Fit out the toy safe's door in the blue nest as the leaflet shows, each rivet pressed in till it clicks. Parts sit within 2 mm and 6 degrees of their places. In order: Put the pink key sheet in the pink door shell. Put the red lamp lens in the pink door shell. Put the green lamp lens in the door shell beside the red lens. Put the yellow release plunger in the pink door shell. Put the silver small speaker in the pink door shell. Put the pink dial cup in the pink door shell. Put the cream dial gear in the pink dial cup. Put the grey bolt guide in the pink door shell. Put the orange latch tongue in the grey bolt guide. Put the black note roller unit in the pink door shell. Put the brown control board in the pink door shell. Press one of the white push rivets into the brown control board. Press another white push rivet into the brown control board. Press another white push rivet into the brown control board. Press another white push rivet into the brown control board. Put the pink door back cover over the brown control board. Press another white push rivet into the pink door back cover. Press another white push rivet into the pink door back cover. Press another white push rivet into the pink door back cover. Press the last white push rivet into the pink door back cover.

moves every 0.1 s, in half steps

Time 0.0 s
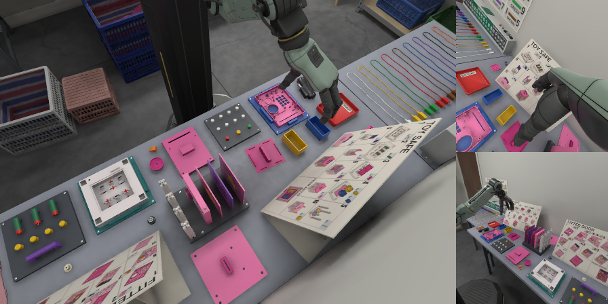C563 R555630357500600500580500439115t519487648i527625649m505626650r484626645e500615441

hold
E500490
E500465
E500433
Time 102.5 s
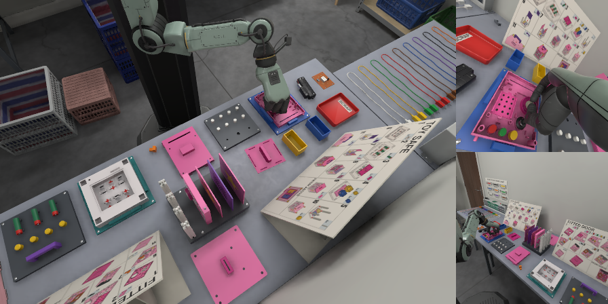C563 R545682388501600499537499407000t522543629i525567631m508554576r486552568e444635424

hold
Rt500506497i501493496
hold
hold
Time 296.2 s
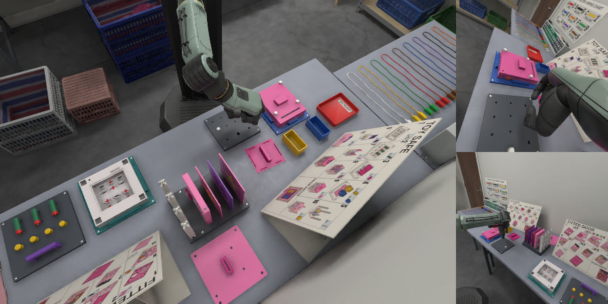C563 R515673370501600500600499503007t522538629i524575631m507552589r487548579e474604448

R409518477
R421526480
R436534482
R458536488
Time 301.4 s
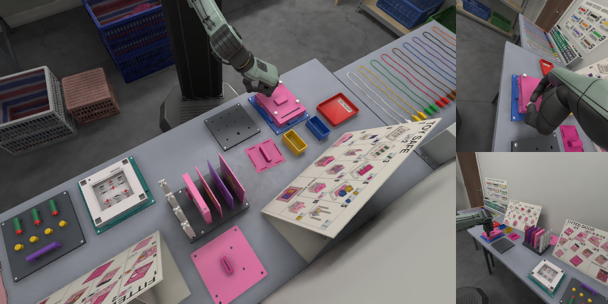C563 R533675399500600500600500504000t523542628i525567631m508554576r487551568e471608472

Rm500500501r500500501
Rm500500502r500499502
R500502500m500499503r500499503
R500506500
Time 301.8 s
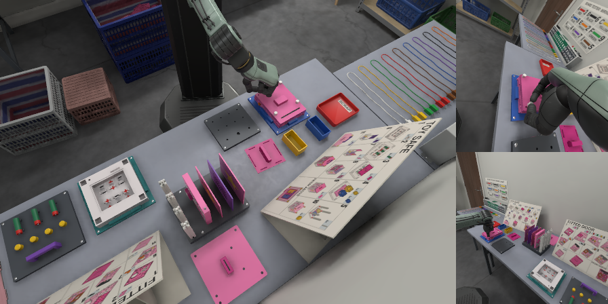C563 R533675399500600500600500504000t523542629i525567631m508553578r487551570e471608472

R500510500502502501500
R500512500
R500512500
R500508500
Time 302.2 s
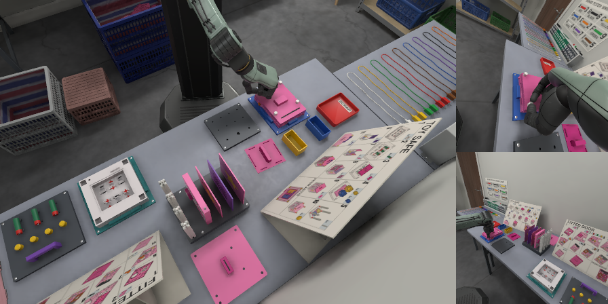C563 R533678399499600501600501503000t523542629i525567631m508553579r487550571e471608472

R500506500
hold
hold
hold
R500502500
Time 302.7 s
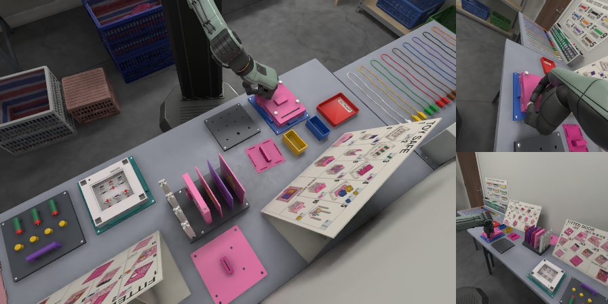C563 R533678399499600501600501503000t523542629i525567631m508553579r487550571e471608472

R500504500
R500506500
R500510500
R500512500t500504499i500496499r500500499
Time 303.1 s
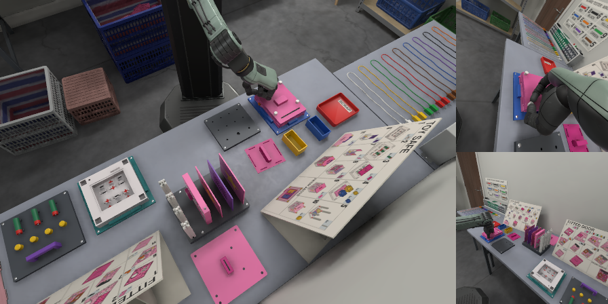C563 R533679399500600500600500503000t523542628i525567630m508553579r487550571e472608472

R500514500i500495498m500501498r500501498
R500516500t500505499
R500516500t500506499i501494498m500501498r500501498
R500516500m500500498
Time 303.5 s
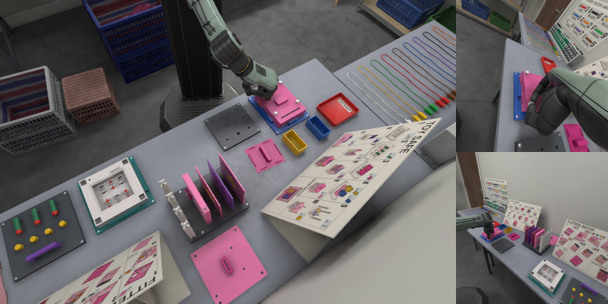C563 R533679399500600500600500503000t522542627i525567630m508554577r487552568e472608472

Rt500506499
R500516500501500503500m500500499
hold
hold
R500508500t500503499i500497499
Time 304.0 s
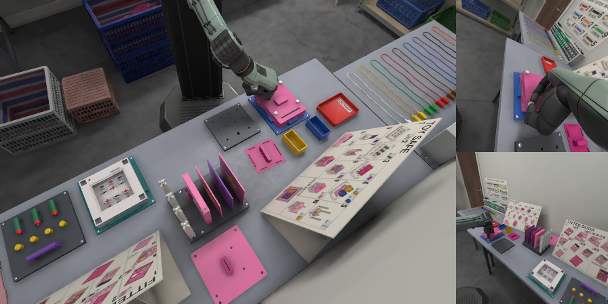C563 R533679399499600500600501503000t522542627i525567630m508554576r487552568e472608471

R500500500t500501500i500499500
R500498500t500499500i500501500
R500494500
R500488500t500498500i500502500
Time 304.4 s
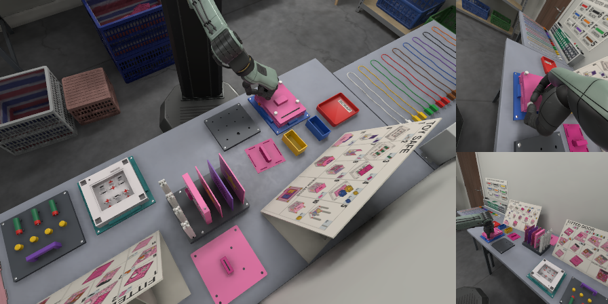C563 R533678399498600501600502503001t522541628i525568630m508554576r487552568e472608472

R500482500t500497500i499504500m500499503r500499502
R499474502t500493501i499508500m500499507r500498506
R498466503t500491501i499511500m500500507r500497508
R494452510t500491499i498512500m500500507r500498508
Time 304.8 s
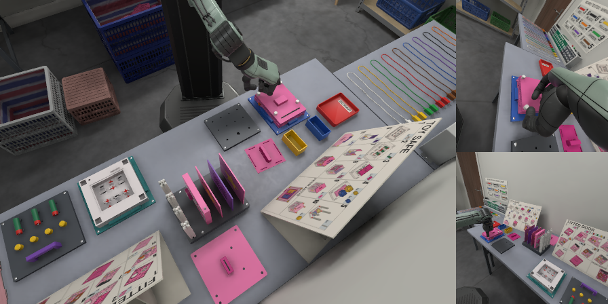C563 R533671400499600500600501503013t522533628i523578630m508553583r487549575e471608473

R489438519t500491501i499510500m500500507
R482426526t500494501i499506500r500500503
R477422530t500497501r500500502
R479430530m500500501
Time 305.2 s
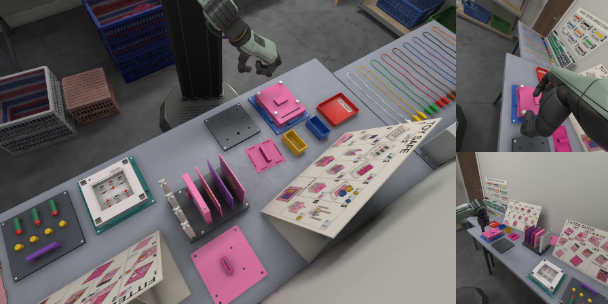C563 R528655406499600500600501503024t522526629i522586630m508553589r487548579e469608479

R483444525
R489460519m500500501
R493474512
R496488507
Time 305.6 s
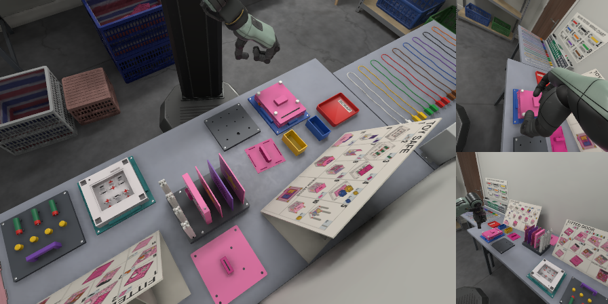C563 R526647410499600500600501503024t522526629i522586630m508553590r487548580e468608482

hold
hold
hold
hold
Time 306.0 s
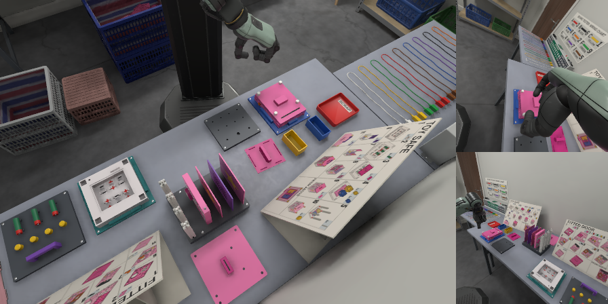C563 R526647410499600501600501503024t522526629i522586630m508553590r487548580e468608482

hold
hold
hold
hold
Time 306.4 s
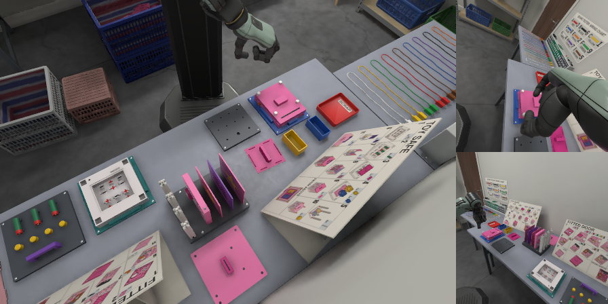C563 R526647410498600501600501503024t522526629i522586630m508553590r487548580e468608482

done
